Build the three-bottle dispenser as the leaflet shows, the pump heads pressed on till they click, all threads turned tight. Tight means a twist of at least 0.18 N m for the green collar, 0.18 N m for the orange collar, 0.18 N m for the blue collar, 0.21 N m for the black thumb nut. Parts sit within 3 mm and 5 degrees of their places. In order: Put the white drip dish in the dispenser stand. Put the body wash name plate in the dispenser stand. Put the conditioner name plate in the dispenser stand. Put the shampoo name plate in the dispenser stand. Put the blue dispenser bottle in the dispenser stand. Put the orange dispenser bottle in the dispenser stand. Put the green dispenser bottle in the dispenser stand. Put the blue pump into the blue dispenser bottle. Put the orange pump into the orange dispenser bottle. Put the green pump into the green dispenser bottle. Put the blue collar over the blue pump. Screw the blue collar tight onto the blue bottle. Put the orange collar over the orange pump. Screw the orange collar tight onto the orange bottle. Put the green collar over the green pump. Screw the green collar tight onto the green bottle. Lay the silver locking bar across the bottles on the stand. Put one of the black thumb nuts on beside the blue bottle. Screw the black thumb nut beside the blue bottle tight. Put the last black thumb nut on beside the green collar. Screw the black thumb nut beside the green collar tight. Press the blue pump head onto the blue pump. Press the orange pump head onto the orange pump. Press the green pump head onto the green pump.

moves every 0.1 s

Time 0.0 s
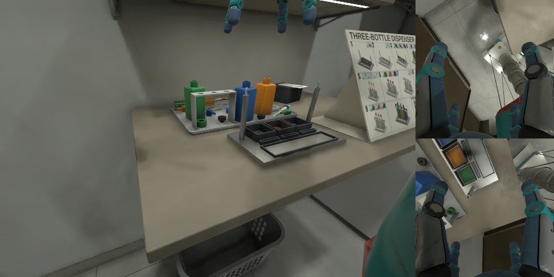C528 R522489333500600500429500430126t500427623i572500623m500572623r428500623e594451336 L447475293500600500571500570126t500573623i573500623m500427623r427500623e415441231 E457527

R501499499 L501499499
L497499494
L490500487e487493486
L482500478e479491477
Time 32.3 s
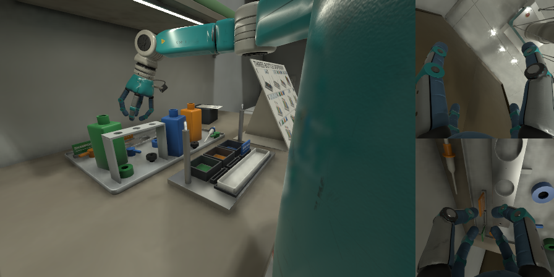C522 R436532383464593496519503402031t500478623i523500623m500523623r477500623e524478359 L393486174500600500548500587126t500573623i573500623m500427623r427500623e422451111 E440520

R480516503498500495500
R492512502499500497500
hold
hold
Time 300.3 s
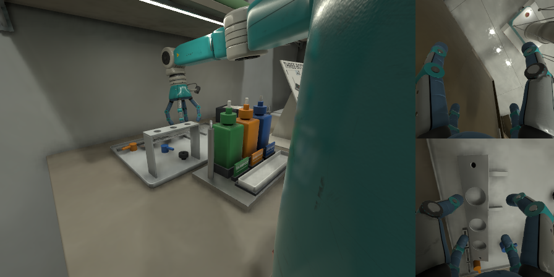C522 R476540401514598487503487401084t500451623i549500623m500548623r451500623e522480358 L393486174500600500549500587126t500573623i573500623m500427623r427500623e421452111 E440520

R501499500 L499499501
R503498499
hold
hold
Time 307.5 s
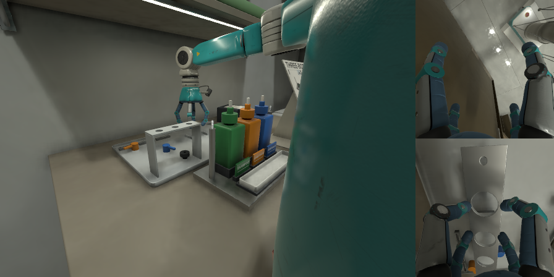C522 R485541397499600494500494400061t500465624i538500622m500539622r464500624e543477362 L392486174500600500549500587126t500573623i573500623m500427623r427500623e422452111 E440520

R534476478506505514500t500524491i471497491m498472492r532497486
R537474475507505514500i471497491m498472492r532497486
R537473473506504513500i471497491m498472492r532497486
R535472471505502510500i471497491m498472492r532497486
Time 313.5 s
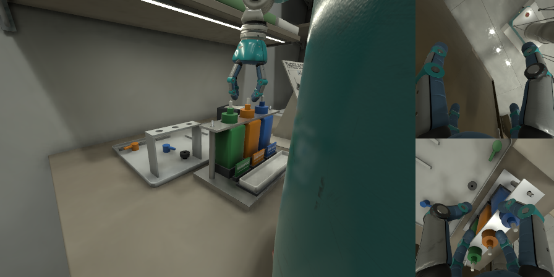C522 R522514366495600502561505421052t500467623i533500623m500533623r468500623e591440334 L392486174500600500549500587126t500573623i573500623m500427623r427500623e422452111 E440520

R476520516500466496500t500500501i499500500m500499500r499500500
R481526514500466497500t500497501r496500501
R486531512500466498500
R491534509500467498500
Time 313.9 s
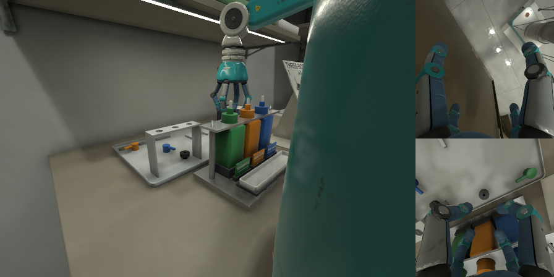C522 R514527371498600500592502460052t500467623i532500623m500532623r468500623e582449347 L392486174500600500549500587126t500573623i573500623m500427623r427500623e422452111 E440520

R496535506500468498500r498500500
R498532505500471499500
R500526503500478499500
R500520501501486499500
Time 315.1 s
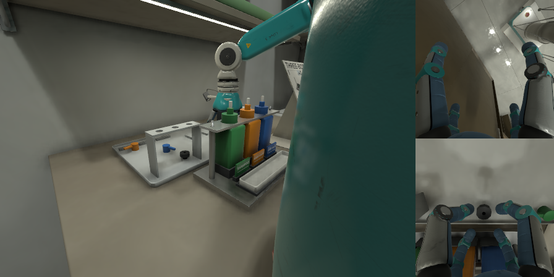C522 R513544373500600500600500502045t500471623i530500623m500529623r470500623e576458353 L392486174500600500549500587126t500573623i573500623m500427623r427500623e422452111 E440520

R500515499500499500500t500505500i495500500m500495500r505500500
R500513499t500505500i495500500m500495500r505500500
R501510500t500505500m500495500r505500500
R501506500t500505500i495500500m500495500r505500500
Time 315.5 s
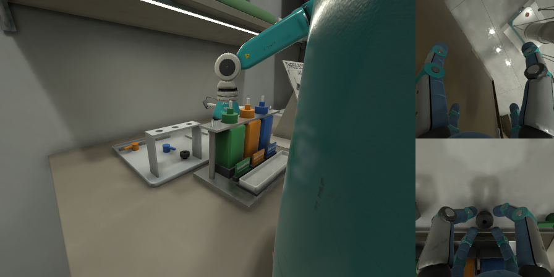C522 R513550373500600500600500503034t500477623i525500623m500524623r476500623e575461354 L392486174500600500549500587126t500573623i573500623m500427623r427500623e422452111 E440520

R500502500t500505500i495500500m500495500r505500500
R500500500t500505500i495500500m500495500r505500500
Rt500505500i495500500m500495500r505500500
Rt500505500i495500500m500495500r505500500
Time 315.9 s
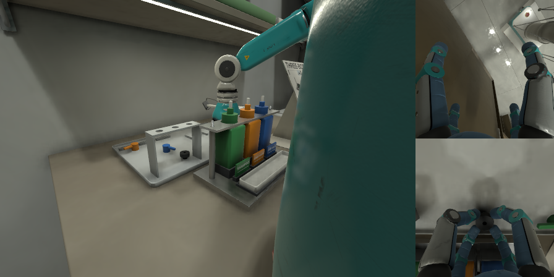C522 R513551373500600500600500503024t500482623i519500623m500520624r480500623e574461354 L392486174500600500549500587126t500573623i573500623m500427623r427500623e422452111 E440520

Rt500500499i495500500m500499500r505500500
Rt500499499i497500500r500500499
Rt500507497i492500496m500490496r509500496
Rt500514495i483500491m500481491r518500491
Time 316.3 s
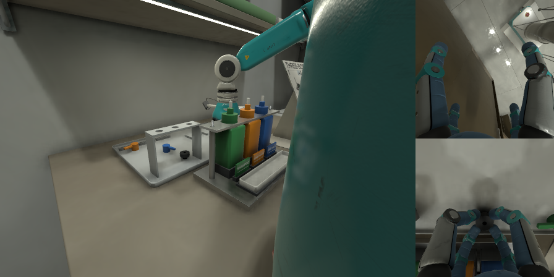C522 R513551373500600500600500503022t500483623i517500623m500518624r481500623e574461354 L392486174500600500549500587126t500573623i573500623m500427623r427500623e422452111 E440520

Rt500519491i476500485m500474485r526500485
hold
R501496500500499500500
R501489500499496500500i478500487r524500486
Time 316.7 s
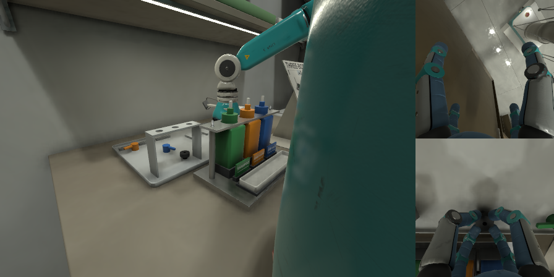C522 R513550373500600500600500504020t500484623i516500622m500518623r483500623e574461354 L392486174500600500549500587126t500573623i573500623m500427623r427500623e422452111 E440520

R503480500499491500500
R507472501499482500500
R511466502498474500500
R516462503498469499500
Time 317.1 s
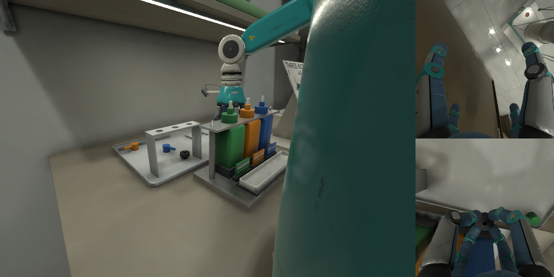C522 R517538374501600498594500534020t500484623i516500622m500518623r483500623e578455351 L392486174500600500549500587126t500573623i573500623m500427623r427500623e422452111 E440520

R520460503498467499500
R523460500498466500500
R526462497499466501500e520480477
R529465494500466501500
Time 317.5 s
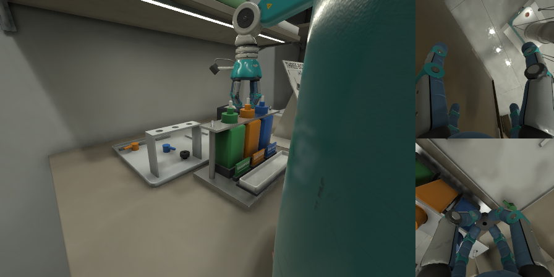C522 R527521374501600497566501575020t500484623i516500622m500518623r483500623e585446343 L392486174500600500549500587126t500573623i573500623m500427623r427500623e422452111 E440520

R531468492500466501500
R532472490500465501500
R529477490500466501500
R524485492500469501500
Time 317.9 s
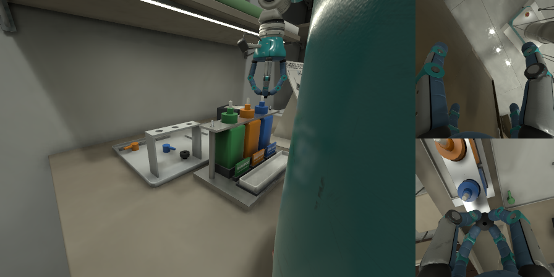C522 R540510371500600499522501598020t500484623i516500622m500518623r483500623e595438330 L392486174500600500549500587126t500573623i573500623m500427623r427500623e422452111 E440520

R518493494500474501500
R511503496500483500500
R504508499500491500500t500517490i479501488
R501506500
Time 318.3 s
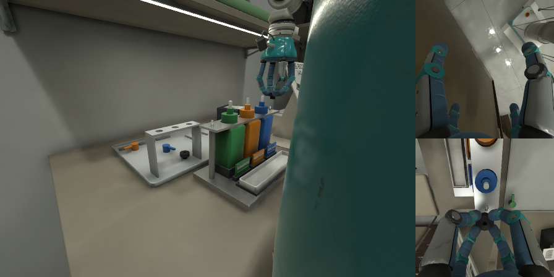C522 R544512369499600499499501600020t500484623i516500622m500518623r483500623e598437325 L392486174500600500549500587126t500573623i573500623m500427623r427500623e422452111 E440520

hold
hold
hold
hold
R499500501500499500500
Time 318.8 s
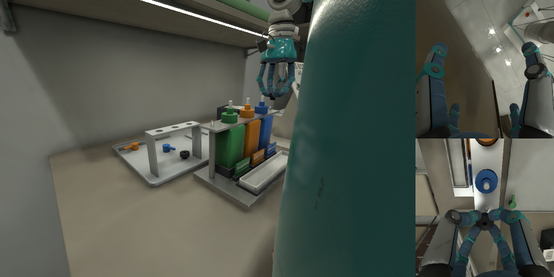C522 R544512369500600499499501600020t500484623i516500622m500518623r483500623e598437325 L392486174500600500549500587126t500573623i573500623m500427623r427500623e422452111 E440520

R498501501
R498502500
R499502500
R500503500
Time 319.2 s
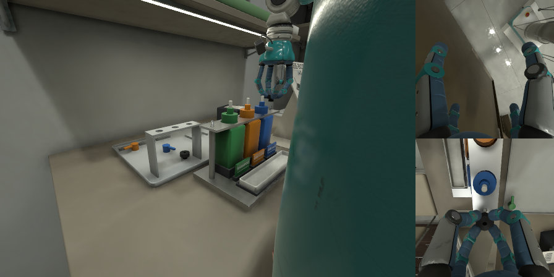C522 R543513370500600499498501600020t500484623i516500622m500518623r483500623e597438326 L392486174500600500549500587126t500573623i573500623m500427623r427500623e422452111 E440520

R501504500
R501504500t500518490i479501489r524501486
R500504500
R500504499i479501489r524501486
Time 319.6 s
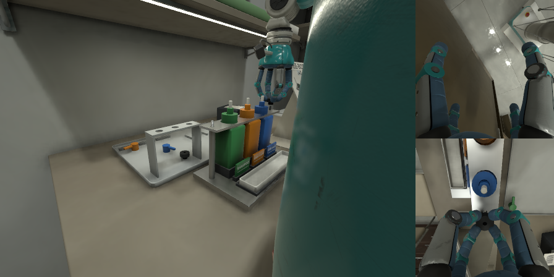C522 R543516370499600499498501600020t500484623i516500623m500518623r483500623e597438327 L392486174500600500549500587126t500573623i573500623m500427623r427500623e422452111 E440520

R500504499t500518489i479501488r524501486
R501504500i479501488r524501486
R501504500i479501488r524501486
R500504500i479501488r524501486
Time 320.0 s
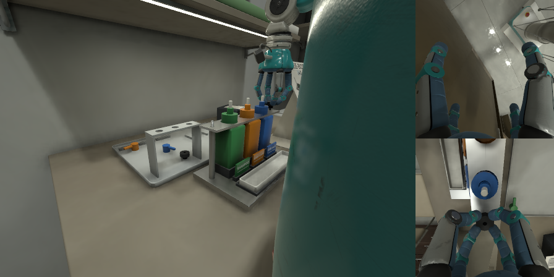C522 R543518370499600498499502600020t500484623i516500623m500518623r483500623e596438327 L392486174500600500549500587126t500573623i573500623m500427623r427500623e422452111 E440520

R500503500i479502488r524501486
Ri479502488r524502486
R500499500i480502489r524502486
Ri480502489r524502486
Ri480502489r524502486
Ri480502489r524502486
Ri480502489r524502486
Ri480502489r524502486
